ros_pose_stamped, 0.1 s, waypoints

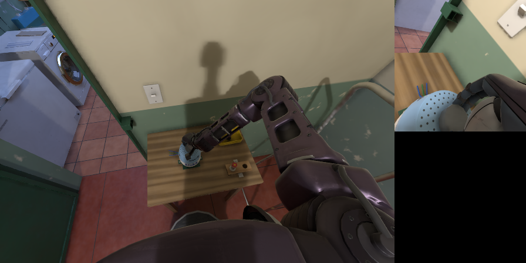R 462 -51 161, 1 1 -100, 91 42 1, 32, tips 12 16 105, 20 60 105, 5 61 105, -8 34 48, -18 34 43. Base. Head -13 56. Camera 120 -18 795, 55 -12 -82, -22 -98 0
pose: {position: {x: 0.4617, y: -0.0514, z: 0.1612}, orientation: {x: 0.537, y: 0.844, z: 0.007, w: 0.000}}
gripper: {position: 0.0321}
thumb: {thumb_x: 0.0116, thumb_y: 0.0157, thumb_z: 0.1046}
index: {index_x: 0.0201, index_y: 0.0601, index_z: 0.1054}
middle: {middle_x: 0.0046, middle_y: 0.0607, middle_z: 0.1055}
ring: {ring_x: -0.0082, ring_y: 0.0342, ring_z: 0.0477}
little: {little_x: -0.0182, little_y: 0.0344, little_z: 0.0431}
base: {forward: 0.0000, left: 0.0000, turn_left: 0.000}
head: {pan: -0.223, tilt: 0.969}

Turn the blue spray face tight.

pose: {position: {x: 0.4608, y: -0.0536, z: 0.1592}, orientation: {x: 0.866, y: 0.499, z: -0.001, w: -0.001}}
gripper: {position: 0.0176}
thumb: {thumb_x: 0.0156, thumb_y: 0.0387, thumb_z: 0.0986}
index: {index_x: 0.0190, index_y: 0.0511, index_z: 0.1033}
middle: {middle_x: 0.0045, middle_y: 0.0505, middle_z: 0.1022}
ring: {ring_x: -0.0082, ring_y: 0.0348, ring_z: 0.0471}
little: {little_x: -0.0180, little_y: 0.0345, little_z: 0.0431}
base: {forward: -0.0001, left: -0.0002, turn_left: 0.000}
head: {pan: -0.221, tilt: 0.967}
